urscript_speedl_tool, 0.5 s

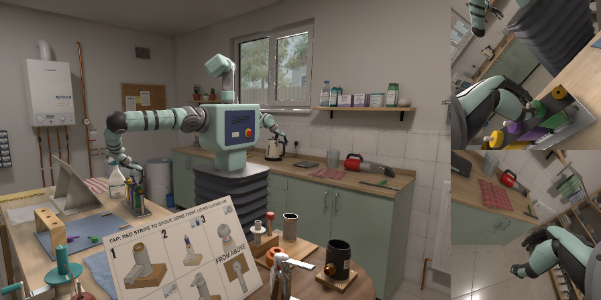R 379 281 1817, 0 100 0, 100 0 -1, 40, tips 12 13 104, 18 66 105, 3 66 105. L -461 402 1347, 1 100 -1, -75 0 -67, 14, tips 12 -26 104, 18 -52 106, 4 -53 106. Base. Camera 571, 0 17 99, 100 1 0

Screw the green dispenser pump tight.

speedl(in_tool([0.000, 0.004, 0.001, 0.00, 0.00, 0.00]), a=5) # right
rq_move(127) # right
set_thumb([0.000, 0.000, 0.000]) # right
set_index([0.000, 0.000, 0.000]) # right
set_middle([0.000, 0.000, 0.000]) # right
speedl(in_tool([-0.001, -0.001, 0.031, -0.01, -0.01, -0.04]), a=5) # left
rq_move(210) # left
set_thumb([0.000, 0.000, 0.000]) # left
set_index([0.000, 0.000, 0.000]) # left
set_middle([0.000, 0.000, 0.000]) # left
set_base([0.000, 0.000, 0.000])
